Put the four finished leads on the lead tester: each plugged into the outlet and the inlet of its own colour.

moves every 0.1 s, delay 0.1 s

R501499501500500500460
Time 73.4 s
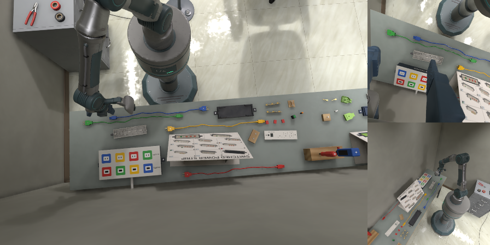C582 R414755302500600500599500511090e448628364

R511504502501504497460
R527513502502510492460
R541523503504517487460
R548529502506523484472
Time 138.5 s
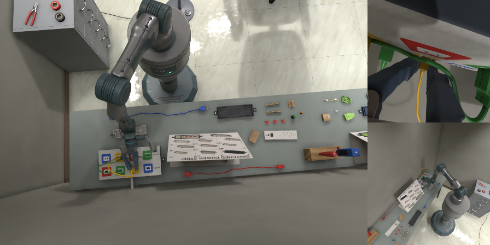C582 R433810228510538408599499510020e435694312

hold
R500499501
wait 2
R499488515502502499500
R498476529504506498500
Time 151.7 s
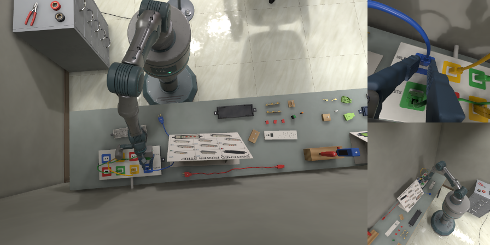C582 R447809232505576436400500492020e452675314

hold
R501501503
hold
R502502502
hold
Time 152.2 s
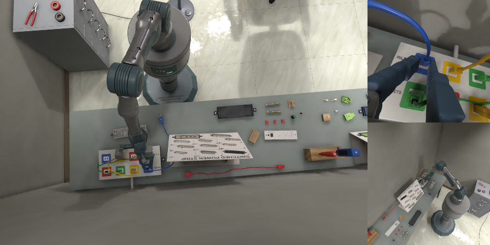C582 R447809232505576436400499492020e452675314

hold
R502502501
hold
R501502500
hold
R500502500
hold
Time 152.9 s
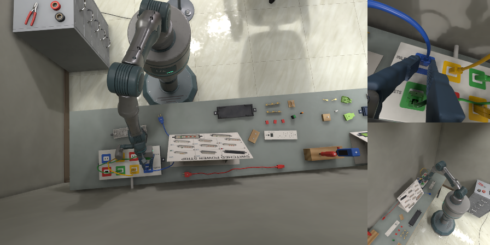C582 R447809232505577436400499492020e452675314

R499502500
R499501501
hold
R498502502
R499501503
hold
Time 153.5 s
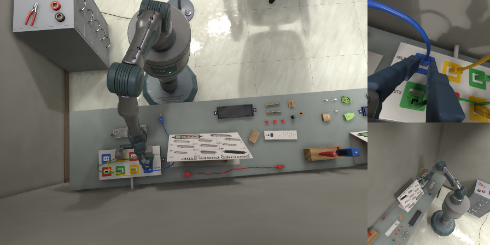C582 R447809232505576436400500492020e452675314

R499502504
hold
R500502505
R501502505
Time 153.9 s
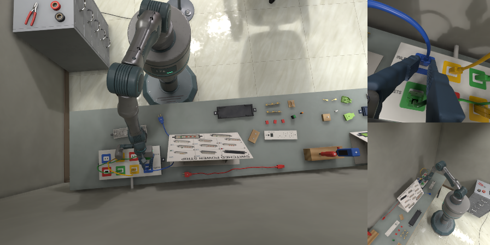C582 R447809232505576435400500492020e452675314

R502502505
hold
R503502504
hold
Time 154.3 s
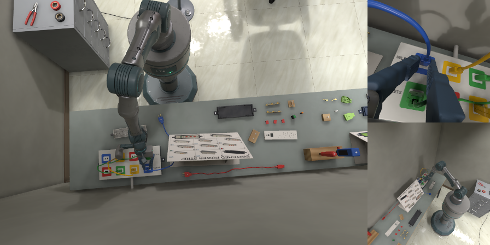C582 R447809232504576435400499492020e452675314

R504502503
R504503503
R504503502
R504502501
R504502500
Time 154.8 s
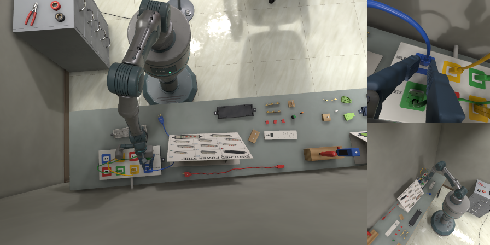C582 R448809232504576436400499492020e453675314

R504503499
hold
R503502498
R502502497
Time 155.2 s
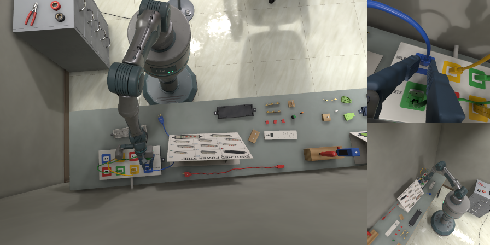C582 R448809232504577436400499492020e453675314

hold
R501501498
R500501498
R499501498
